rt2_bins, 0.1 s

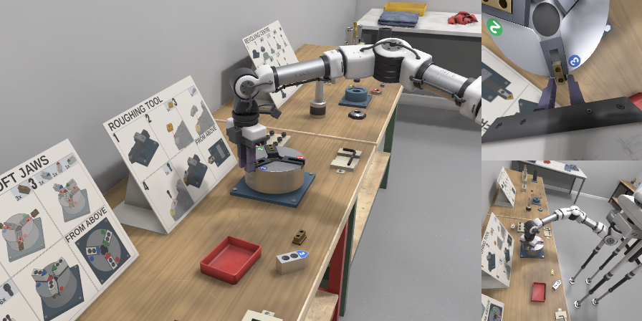R 874 15 95, -1 -2 -100, -87 49 0, 23. Base. Camera 396 1120 688, 37 -82 -43, -91 -41 -1

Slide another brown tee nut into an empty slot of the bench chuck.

0 130 133 130 128 128 128 201 128 128 128
